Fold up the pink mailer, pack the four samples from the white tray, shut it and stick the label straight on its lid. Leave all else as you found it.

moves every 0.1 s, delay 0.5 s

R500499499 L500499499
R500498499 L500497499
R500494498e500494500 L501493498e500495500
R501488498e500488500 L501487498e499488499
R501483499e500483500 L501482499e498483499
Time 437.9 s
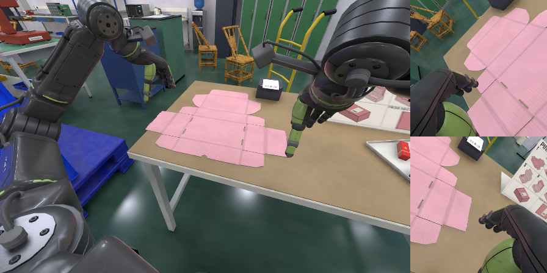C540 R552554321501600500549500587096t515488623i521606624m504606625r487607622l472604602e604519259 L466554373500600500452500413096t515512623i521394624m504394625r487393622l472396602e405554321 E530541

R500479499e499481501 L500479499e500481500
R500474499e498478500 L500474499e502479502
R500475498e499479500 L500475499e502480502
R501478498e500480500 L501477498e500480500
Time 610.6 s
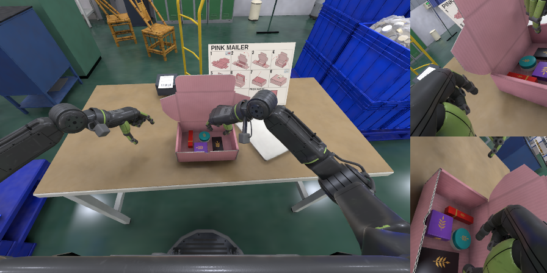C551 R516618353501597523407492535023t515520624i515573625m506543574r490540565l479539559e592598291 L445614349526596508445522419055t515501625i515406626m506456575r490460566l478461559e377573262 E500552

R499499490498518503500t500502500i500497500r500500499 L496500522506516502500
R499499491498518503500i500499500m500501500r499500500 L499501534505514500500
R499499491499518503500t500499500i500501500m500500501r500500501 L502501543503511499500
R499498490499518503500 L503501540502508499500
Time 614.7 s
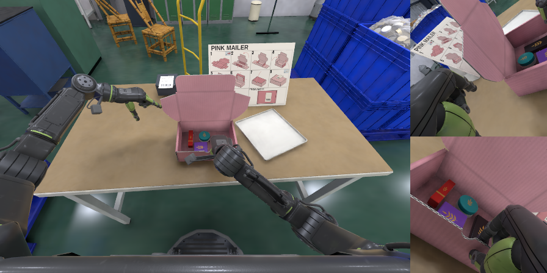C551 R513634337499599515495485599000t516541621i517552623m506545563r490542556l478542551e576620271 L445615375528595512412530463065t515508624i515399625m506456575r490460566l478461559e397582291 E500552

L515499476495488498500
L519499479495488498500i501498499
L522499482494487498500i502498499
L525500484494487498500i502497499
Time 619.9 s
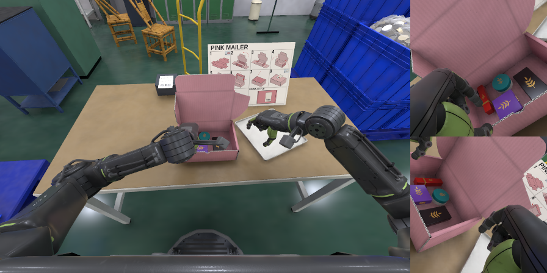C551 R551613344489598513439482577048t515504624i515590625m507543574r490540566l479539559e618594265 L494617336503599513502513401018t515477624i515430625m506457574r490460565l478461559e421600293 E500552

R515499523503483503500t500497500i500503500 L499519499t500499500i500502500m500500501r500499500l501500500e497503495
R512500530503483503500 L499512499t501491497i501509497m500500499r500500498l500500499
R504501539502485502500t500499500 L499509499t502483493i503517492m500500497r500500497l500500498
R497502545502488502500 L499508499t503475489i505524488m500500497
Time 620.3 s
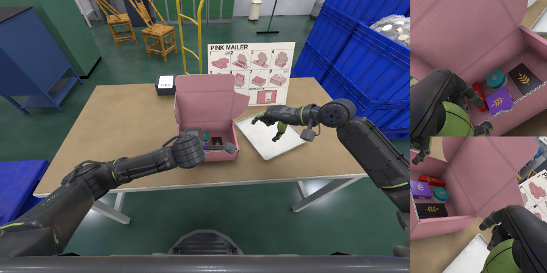C551 R559613350483598513426479564058t515497624i515596625m507543574r490540566l479539559e619590266 L496623335499599513504513401011t515472624i516435625m506457574r490460566l478461559e425602293 E500552

R494501542502491502500 L499505499t503474487i505525486m500500497r500500497l501499498
R494501532501494500500 Lt504472485i506527484m500500497r500500497l501499498
R497501517501497499500 Lt504471485i506528484m500500497l501499498
R499500505 Lm500500497r500500497l500500498
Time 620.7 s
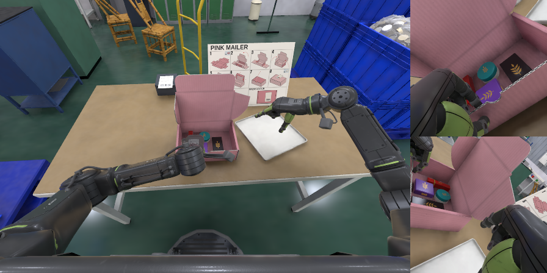C551 R566613361475596512414472543064t515493624i515601625m507543574r490540566l479539559e613591277 L496632335499599513503513401000t516464622i516442623m506457573r490459565l479461559e423605290 E500552

Lt504471484m500500497l500500498
R500499499500500500500 L499505499i506528483m500500497r500499497l500500498
hold
Lm500499498l500499498
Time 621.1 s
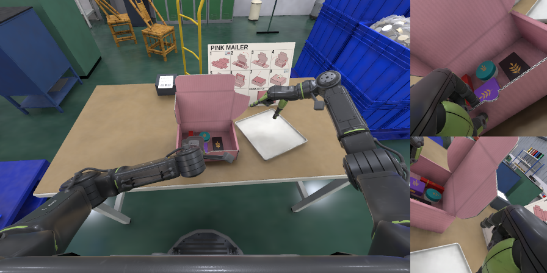C551 R564614378470595509410469529065t515492624i515601625m507543574r490540566l479539559e599584297 L497633335500599514504514401000t516459621i517447622m506456569r490459561l479460556e423605289 E500552

hold
Lr499499499
hold
L499507499
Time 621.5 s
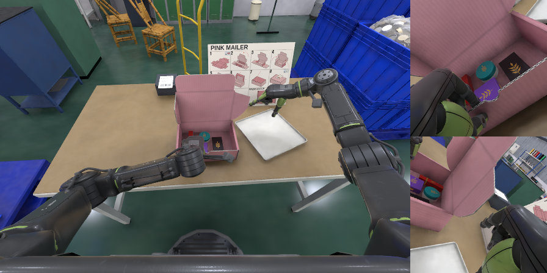C551 R564614380470595509409469528065t515492624i515601625m507543574r490540566l479539559e597583299 L497633336500599514504514401000t516458621i517447622m507456565r490459558l479459553e423605289 E500552

L499510499
L499513499
L498516499
L498517499
L498517500498499501500
hold
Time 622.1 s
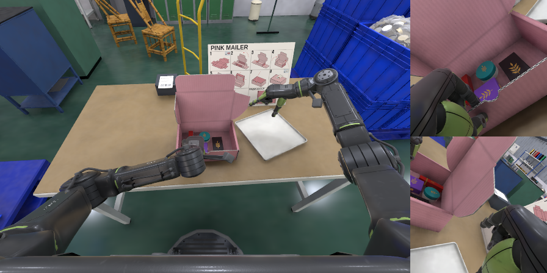C551 R564614380470595509409469528065t515492624i515601625m507543574r490540566l479539559e597583299 L497633336500599514504514401000t516458621i517447622m507455563r490458556l478458551e423605290 E500552

hold
hold
R499500502
R499501503 L498516500
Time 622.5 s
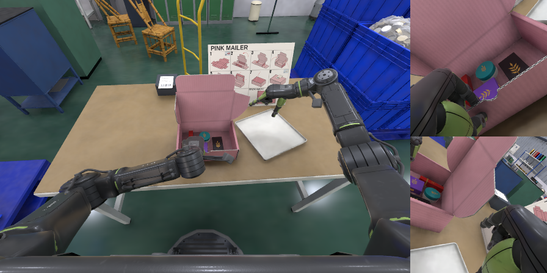C551 R564614380470595509409469528065t515492624i515601625m507543574r490540566l479539559e597583300 L497634336500599515504515401000t516457620i517447622m507455563r490458556l478458551e423606290 E500552

R499502504
R499501503
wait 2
R498500501
R490500502
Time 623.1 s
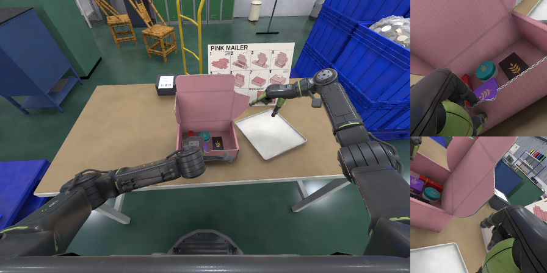C551 R564614381470595509409469528065t515492624i515601625m507543574r490540566l479539559e597583300 L497634336501599515505515401000t515457620i517447622m507455563r490458556l478458551e423606290 E500552

R483499501
R480498496499501500500
R482498490498503500500
R490499482497506500500
R496499477497508500500
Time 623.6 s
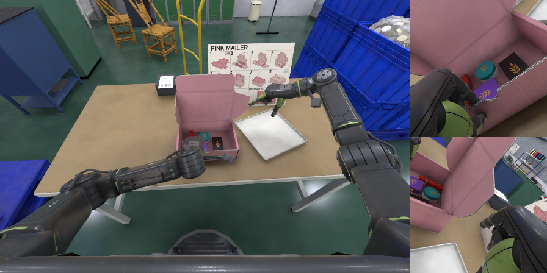C551 R564614381470595509409469528065t515492624i515601625m507543574r490540566l479539559e597583300 L497634336501599515505515401000t515457620i517447622m507455563r490458556l478458551e423606290 E500552

R496499475496510501500e523510472
R492499475494512501500
R487499476494512501500i501501500
R483499478495512501500i501502500
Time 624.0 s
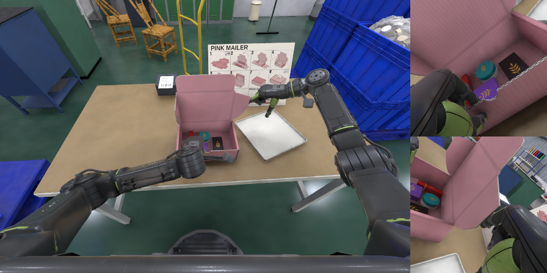C551 R556613377471595509410470532065t515492624i515601625m507543574r490540566l479539559e599588295 L497634336501599515504515401000t515457620i517447622m507455563r490458556l478458551e423606289 E500552

R480499481495513502500
R477499484494513502500i502502499
R475499487495514501500i503503499
R474500490497515500500
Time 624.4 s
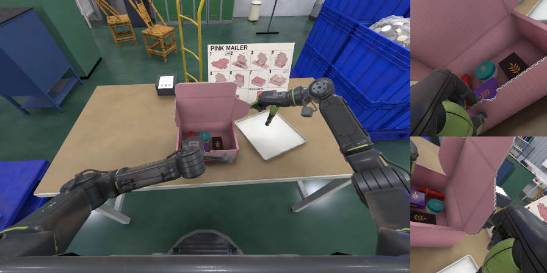C551 R554613367471596507416471546064t515492624i514600625m507543574r490540566l479539559e606592286 L497634336500599515505515401000t515457620i517447622m507455563r490458556l478458551e423606289 E500552

R474500494498516500500i504506498
R473500496498517500500i504507498
R475500500498517499500
R476500503498517499500i502508497
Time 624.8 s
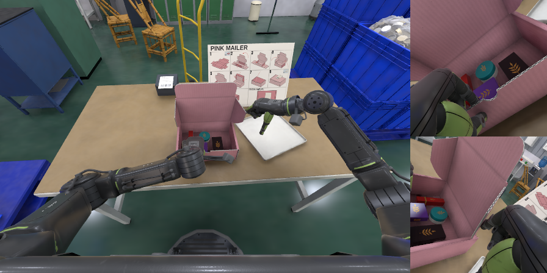C551 R545613358471595506430474566063t515493624i513598626m507543574r490540566l479539559e611595277 L497634336500599515505515401000t515457620i517447622m507455563r490458556l478458551e423606290 E500552

R477500506499518499500
R479499509499518499500i501508497
R481500512498518499500i501508496
R483500515498517499500i500509496
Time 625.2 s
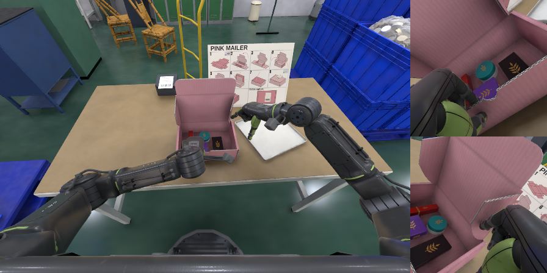C551 R536613355472595510446476581063t515493624i515597626m507543574r490540566l479539559e608598277 L497634337500599515505515401000t515457620i517446623m507455563r490458556l478458551e423606290 E500552

R487500518499513499500i500509496
R491500520500509499500i500509496
R496500514i500509496
R499500506i499509496
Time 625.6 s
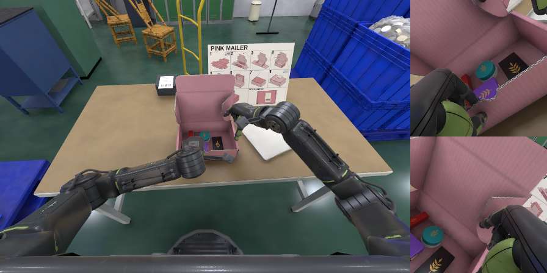C551 R527612356476596515470478593064t515493624i516600626m507543574r490540566l479539559e598604281 L497634337500599515505515401000t515457620i517446623m507455563r490458556l478458551e423606290 E500552

Ri499508496
R501500500i499508496 L498515499
R506501493500493500500i499507496 L500512498
R511501485500487500500t500501500i499501499 L501508498t503480490i505523487
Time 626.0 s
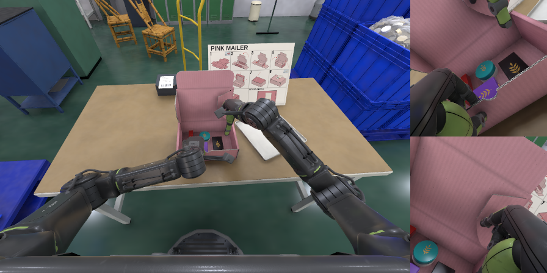C551 R521612363479596518489479597066t515493624i516603625m507543574r490540566l479539559e587606287 L497634337501599515505515401000t515457620i517446623m507455563r490458556l478458551e424606290 E500552

R516501477500486500500i499496501 L501508498t501493497i501509496
R517501470498488501500t500503500i500495502 L501507498t500501500i500499500
R516500469496495501500i500495501 L498502498499503501500t501503500i500497500
R513500471495502501500t500508502i500493502m500500499r500500499l500501499 L495494498500507501500t500501500i500500499
